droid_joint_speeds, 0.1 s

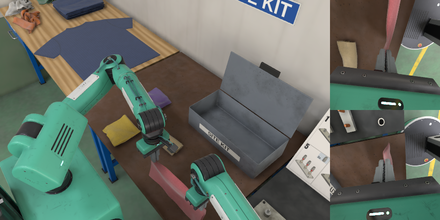R joints 110 59 -93 136 -73 93 -12, 381 -229 157, 0 0 -100, -100 2 0, 2. L joints 97 21 -80 125 102 -97 14, 376 14 156, 2 1 -100, -100 1 -2, 3. Torso joints 510. Base. Camera 49 -481 1012, 43 55 -71, 78 -63 -2

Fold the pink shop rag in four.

[-0.08, 0.00, -0.24, 0.03, -0.21, -0.20, -0.02, 1.00, -0.16, 0.03, -0.14, 0.05, -0.21, 0.10, -0.02, 0.95, 0.000, 0.000, 0.000, 0.00]
